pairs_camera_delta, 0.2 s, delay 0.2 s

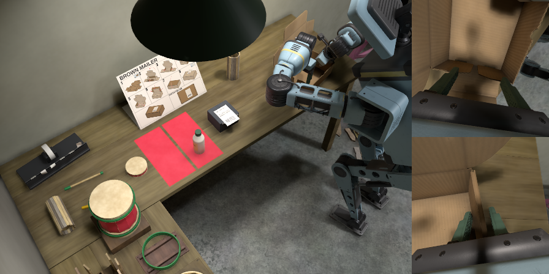R 532 -375 2120, -27 9 96, 64 -73 25, 36. L 421 -271 1980, 4 59 81, 74 53 -41, 88. Base. Camera 1531, -3 -59 -81

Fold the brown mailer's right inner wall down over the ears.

R: position x=-2 y=-1 z=-2 rotation rx=-8.5 ry=-6.1 rz=+5.4 grip=-3 | L: position x=-1 y=+3 z=+4 rotation rx=+0.1 ry=+0.0 rz=+0.0 grip=-3 | base forward=+0 left=+0 turn_left=+0.0
